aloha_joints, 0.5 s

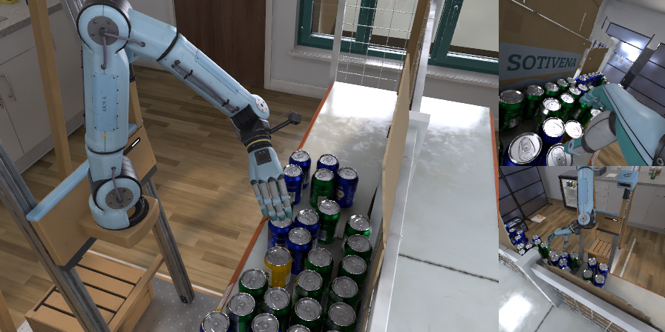R joints -45 3 -17 132 106 -63 -34, 677 -25 194, 39 -22 -89, 36 -85 37, 77, tips 15 4 126, 21 94 126, 4 97 125, -12 97 121, -28 97 106. Torso joints 591. Camera 870 -748 901, -28 73 -62, 93 36 0
[-0.785, 0.053, -0.293, 2.309, 1.858, -1.094, -0.596, 0.80, 0.015, 0.004, 0.126, 0.021, 0.094, 0.126, 0.004, 0.097, 0.125, -0.012, 0.097, 0.121, -0.028, 0.097, 0.106, 0.591]

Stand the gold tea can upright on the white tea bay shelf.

[-0.684, -0.054, -0.382, 2.370, 1.790, -0.754, -1.052, 0.87, 0.015, -0.003, 0.124, 0.021, 0.096, 0.125, 0.004, 0.096, 0.125, -0.012, 0.097, 0.121, -0.028, 0.098, 0.106, 0.591]
